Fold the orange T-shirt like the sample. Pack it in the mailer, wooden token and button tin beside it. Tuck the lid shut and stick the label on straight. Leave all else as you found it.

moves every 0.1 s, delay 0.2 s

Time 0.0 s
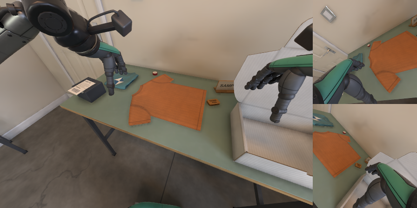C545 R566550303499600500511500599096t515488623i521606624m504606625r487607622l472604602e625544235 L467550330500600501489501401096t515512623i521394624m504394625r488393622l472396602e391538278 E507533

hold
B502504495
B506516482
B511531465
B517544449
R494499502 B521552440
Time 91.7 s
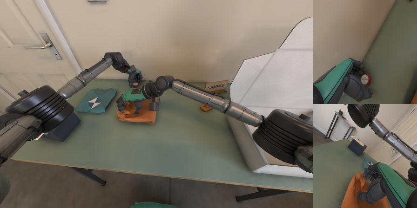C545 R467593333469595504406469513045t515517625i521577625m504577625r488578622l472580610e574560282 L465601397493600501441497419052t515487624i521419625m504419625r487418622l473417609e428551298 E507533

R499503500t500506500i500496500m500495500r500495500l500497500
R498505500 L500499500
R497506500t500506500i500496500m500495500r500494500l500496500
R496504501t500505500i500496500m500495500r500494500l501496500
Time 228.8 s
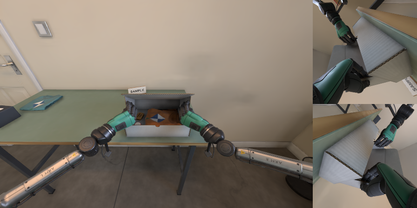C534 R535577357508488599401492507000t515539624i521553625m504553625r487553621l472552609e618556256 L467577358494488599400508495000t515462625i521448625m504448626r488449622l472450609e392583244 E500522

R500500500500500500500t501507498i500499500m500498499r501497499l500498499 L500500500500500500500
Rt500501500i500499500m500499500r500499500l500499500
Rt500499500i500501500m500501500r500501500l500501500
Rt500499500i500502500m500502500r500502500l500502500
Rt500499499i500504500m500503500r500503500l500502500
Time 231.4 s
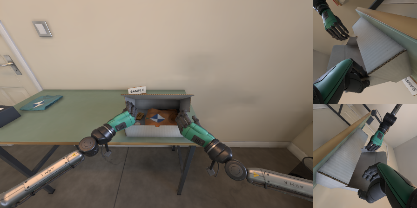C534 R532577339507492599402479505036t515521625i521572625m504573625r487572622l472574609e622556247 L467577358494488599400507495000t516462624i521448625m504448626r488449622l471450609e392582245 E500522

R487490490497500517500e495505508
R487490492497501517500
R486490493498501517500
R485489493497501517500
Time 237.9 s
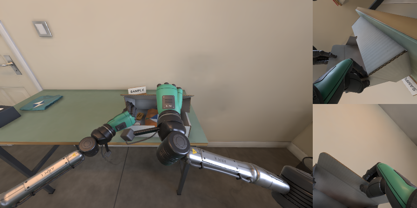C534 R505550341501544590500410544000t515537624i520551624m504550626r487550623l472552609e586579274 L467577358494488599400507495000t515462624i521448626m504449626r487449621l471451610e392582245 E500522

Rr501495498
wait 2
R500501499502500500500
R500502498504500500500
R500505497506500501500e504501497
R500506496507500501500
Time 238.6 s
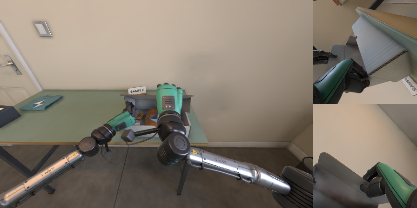C534 R505550340501542591499409542000t515537624i520551624m504550626r487550623l472552609e586579273 L467577358494488599400507495000t515462624i521448626m504449626r487449621l471451610e392582245 E500522

R500508496509500500500
R500510496510501500500
R500511496511500500500r501494497
R500511497511500500500
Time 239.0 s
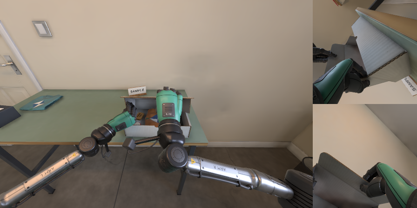C534 R505552339501530595500405530000t515537624i520551624m504551626r487550623l472552609e588580271 L467577358494488599400507495000t516462624i521448626m504449626r487449621l472451609e392582244 E500522

R500512499510500501500
R500512500509500501500 Lt501485494i500504498r501502499
R500511500508500500500
R500508500506500500500 Lt500484494
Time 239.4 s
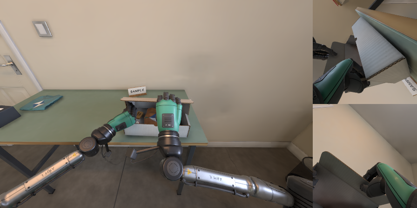C534 R505556338501516599500401516000t515538624i520552624m504551626r487550622l472552609e589582269 L467577358494488599400507494000t516462624i521448626m504449626r487450621l473451609e392583245 E500522

R500505501m500494497r502493497 Lr500501499l499501499
R500503502501500501500
hold
Lr499500500
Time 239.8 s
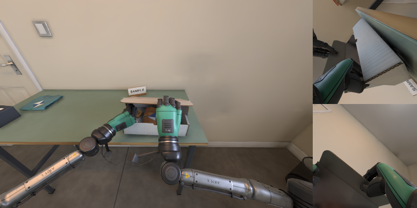C534 R505557338501510600500400510000t515538624i520552624m504551626r487550623l472552609e589583268 L467577358494488599400507495000t517462624i521447625m504449626r488450621l473451609e392583245 E500522

Lr500499500
hold
R500503501 L500500499
R500504502t500513496i501496499r501493496l501499500 L501502499
R500504502 L501504499
R500504502 L501505499
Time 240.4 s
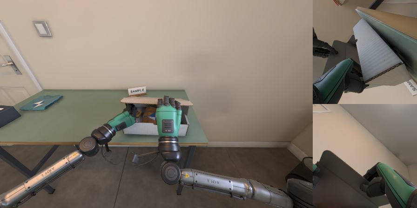C534 R505557338500510600500400510000t515538624i520552624m504551626r487550623l472552609e589583268 L467577358494488599400508495000t517461624i521447625m504449626r488449621l472451609e392583244 E500522

R500504502 L501506499
R500504501 L501506500
R500504501 L501506500t498486495i499506498l499501500
L501505499
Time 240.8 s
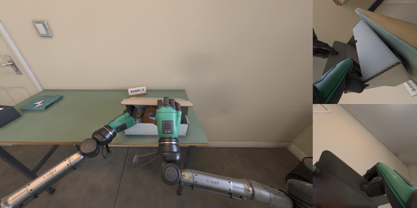C534 R505558338500510600500400510000t515538624i521552625m504551626r487550622l472553610e589583268 L468579358494488599400508495000t517461624i521447626m504449626r488449621l472451609e395586243 E500522

Ri499498499r502492496
hold
hold
hold
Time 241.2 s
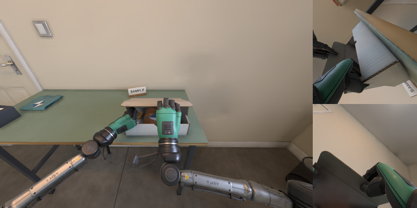C534 R505559338500510599499401510000t515537625i521552625m504551626r487550622l472553610e589583268 L468581358494488599400508495000t516461624i521447626m504449626r488449621l472452609e396588242 E500522

hold
Lt499493497i500503499m500502499
Lt500499500i500500501m500501500l500499500
Lt500501500i500499500m500499500r500499500
Lt500501500i500498500m500498500r500498500l499498500
Lt500501499i500495500m500497500r500497500l500497500
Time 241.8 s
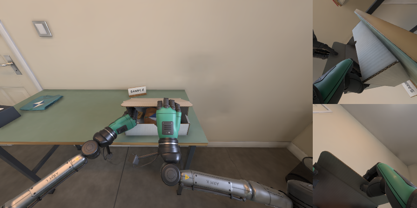C534 R505559338500510599499401510000t515537625i521552625m504551626r487550622l472553610e589583268 L468581358494488599400508495001t516463625i521446627m504449626r488449621l472451609e396588242 E500522

Lt500501499i500494500m500496500r500496500l500497500
Lt499506499i500488500m500489500r500491501l500489500
Lt498512499i500485500m500489499r500488501l500482500
Lt498514498i500485499m500488499l500483501
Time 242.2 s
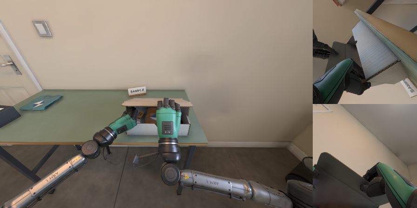C534 R505559338501510599499401510000t515537625i521552625m504550626r487550622l472553610e589583268 L468581358494488599400508495010t516469625i521444627m504443626r488443621l472446609e396588242 E500522

Lt499511499i500490499m500491500r500490500
Lt500503500l501494500
Lt500497501
Rt501514495 Lt500495501
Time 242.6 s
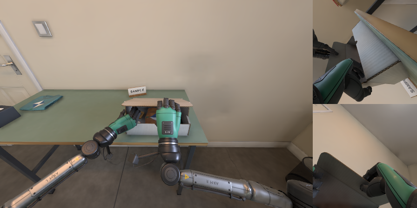C534 R505559338501510599499401510000t515537625i521552625m504550626r487550622l472553610e589583268 L468581358494488599400508495037t515482623i521430626m504430625r488431621l472429610e396588242 E500522

hold
L500500495t500498500
L501499485
L501499477
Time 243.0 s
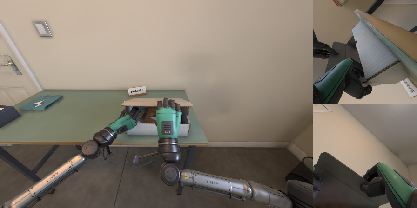C534 R505559338501510599499401510000t515537625i521552625m504550626r487550622l472553610e589583268 L468581357494488599400508495033t515478624i521430626m504430625r487429621l473427609e395587241 E500522

L501499474
L500499478
L500499483500500499500
L496498489499499497500
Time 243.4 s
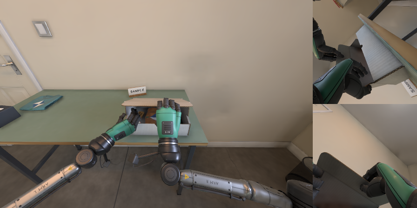C534 R505559338501510599499401510000t515537625i521552625m504550626r487550622l472553610e589583268 L468581347494488599400508495032t515477624i521430626m504430625r487429621l473427609e391585236 E500522

L491497494497497493500
L484496497495496490500e493494492
L475494499495495489500
L467493499495495489500
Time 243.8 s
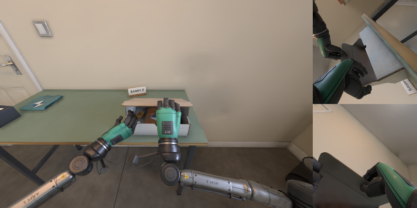C534 R505559338501510599499401510000t515537625i521552625m504550626r487550622l472553610e589583268 L465580344490493599402516491032t515477624i521430626m504430625r487429621l473427609e389584232 E500522

L464492499494495488500
L465493499494495488500
L470494500494495487500
Rl500498499 L475495501493495487500
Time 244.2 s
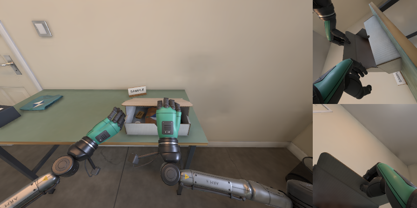C534 R505559338501510599499401510000t515537625i521552625m504550626r487550622l472553610e589583268 L451577344483503599407531483032t515477624i521430626m504430625r487429621l473427609e385579225 E500522

L480495503491494488500
Rt502514495 L487497504492495491500
hold
L499500500
